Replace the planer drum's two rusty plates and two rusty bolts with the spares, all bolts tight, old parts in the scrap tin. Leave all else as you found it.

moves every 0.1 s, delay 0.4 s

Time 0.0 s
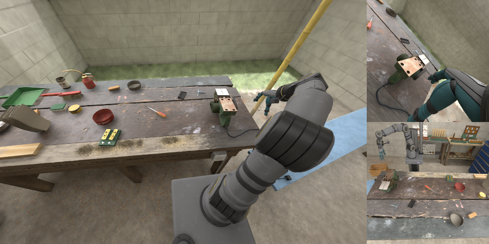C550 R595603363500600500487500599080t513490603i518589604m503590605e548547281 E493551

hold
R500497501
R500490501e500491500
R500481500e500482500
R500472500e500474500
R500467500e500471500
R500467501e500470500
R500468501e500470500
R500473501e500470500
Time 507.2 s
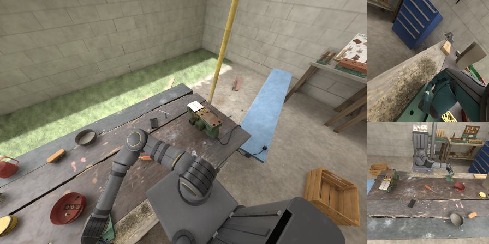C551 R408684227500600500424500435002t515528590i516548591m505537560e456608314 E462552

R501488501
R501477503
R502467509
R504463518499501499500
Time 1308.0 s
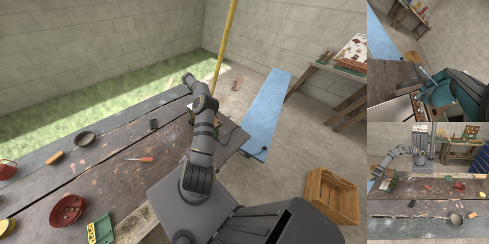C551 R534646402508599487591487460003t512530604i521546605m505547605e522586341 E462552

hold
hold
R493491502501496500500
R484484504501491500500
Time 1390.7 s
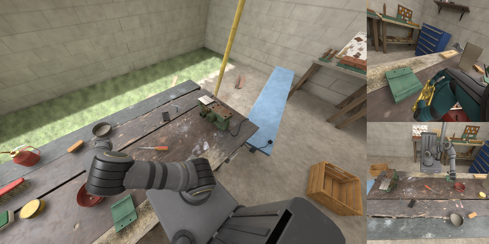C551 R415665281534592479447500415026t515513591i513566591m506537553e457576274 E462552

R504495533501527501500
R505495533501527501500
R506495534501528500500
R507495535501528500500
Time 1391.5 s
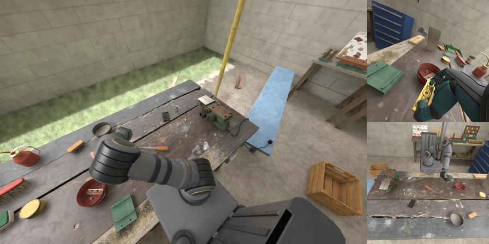C551 R416663300516593466409500458026t515513591i513566591m506537553e461569279 E462552

R513495538501527500500
R514494539501527500500
R516494540501527500500
R517494539501527500500
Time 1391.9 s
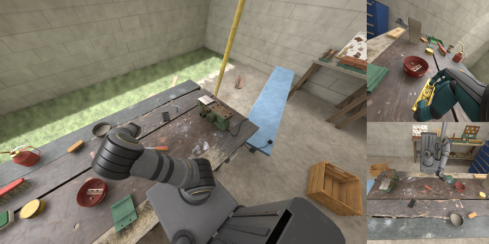C551 R418661310505593464401500485026t515513591i513566591m506537553e463567281 E462552

R519494539501527500500e506494503
R520494539501527500500
R522494539501527500500
R524494539501527500500
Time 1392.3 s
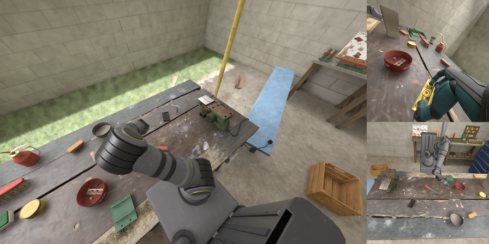C551 R421660322495593465401500513026t515513591i513566591m506537553e466564283 E462552

R525494540500527499500
R527494540500527499500e505496503
R527493539501527499500e504497503
R529493538501527500500e504497502
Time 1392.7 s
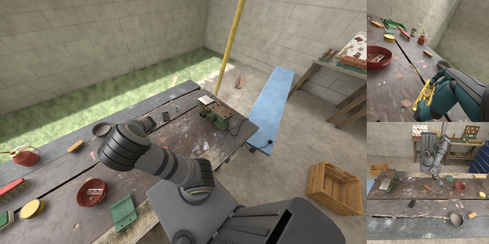C551 R427658334485594468409500541026t515513591i513566591m506537553e468562284 E462552

R528494536501526500500
R526495532501523500500
R522496525500519499500
R515497516
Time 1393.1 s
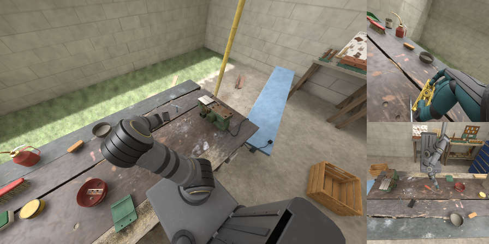C551 R434656346478594474424500564026t515513591i513566591m506537553e469561286 E462552

R508498509
hold
R501499502501501500500
hold
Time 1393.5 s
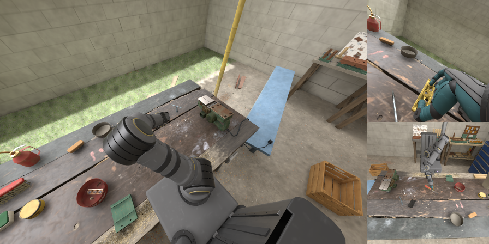C551 R441655355473594480441500581026t515513591i513566591m506537553e471560287 E462552

hold
hold
B500499500
B500491500
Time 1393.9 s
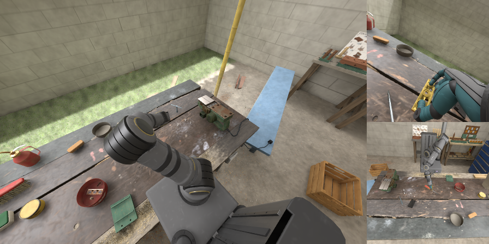C551 R443655357472594481444500583026t515513591i513566591m506537553e471560287 E462552

B500476500
B501460500
B501450500
B501449499
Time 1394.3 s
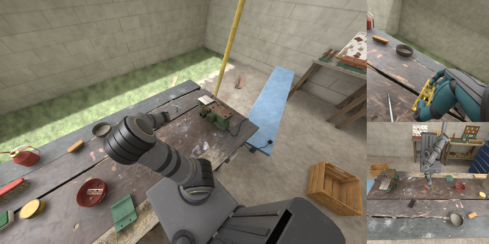C551 R443655357472594482444500583026t515513591i513566591m506537553e471560287 E462552

B500456499
B500469500
hold
hold
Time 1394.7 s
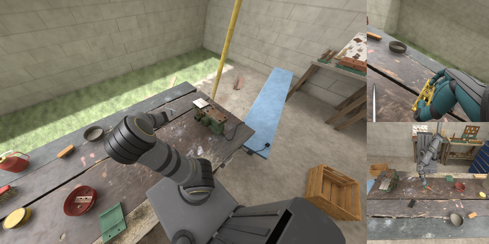C551 R443655357472594482444500583026t515513591i513566591m506537553e469560285 E462552

hold
hold
hold
Re503498502
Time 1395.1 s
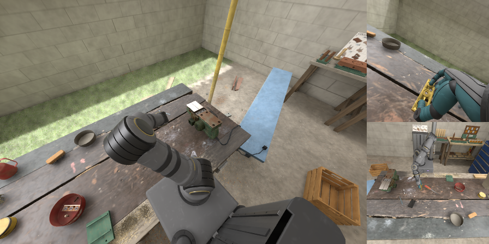C551 R442655356472594481444500583026t515513591i513566591m506537553e470560286 E462552

Re514491509
Re525484516
Re533481521
Re536482522
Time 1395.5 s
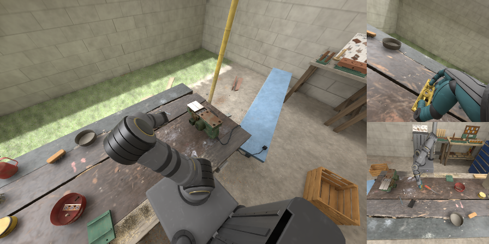C551 R443655357472594482444500583026t515513591i513566591m506537553e471560287 E462552

Re535485521
Re532488519
Re529491517
Re526493515
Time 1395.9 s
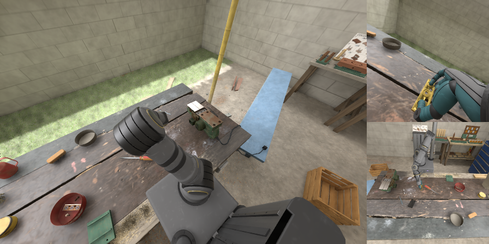C551 R443655356472594481444500583026t515513591i513566591m506537553e476556290 E462552

hold
hold
hold
hold
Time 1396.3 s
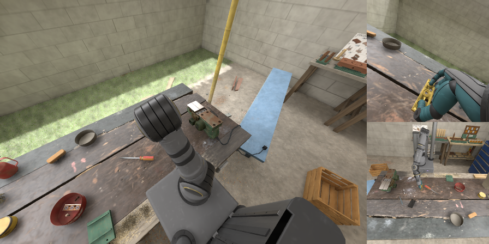C551 R443655356472594482444500583026t515513591i513566591m506537553e486552297 E462552

hold
hold
R506499506500505500500
R513497513500510500500
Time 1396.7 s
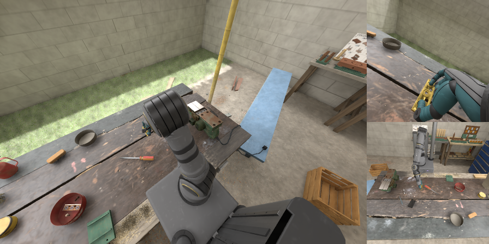C551 R443655357472594482444500583026t515513591i513566591m506537553e491551299 E462552

R522495521500516500500
R529494526500521500500
R534493529500524499500
R537493531500525499500
R539492531500525499500
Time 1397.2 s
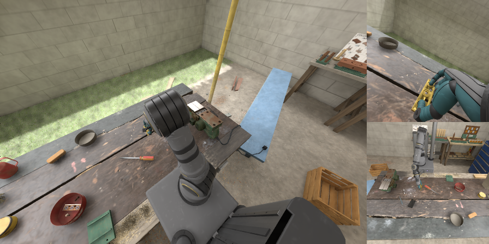C551 R444654359471594483448499586026t515513591i513566591m506537553e491551299 E462552

R541492531500525499500
R543492530500526499500
R545492528500526499500
R547492527500526499500
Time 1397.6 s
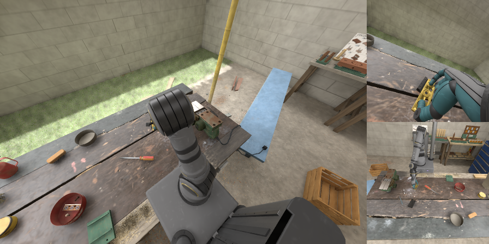C551 R454652367469594490470500595026t515513591i513566591m506537553e493550299 E462552

R548491526500526499500
R550491524500526500500
R552491523500526500500
R554491521500526500500
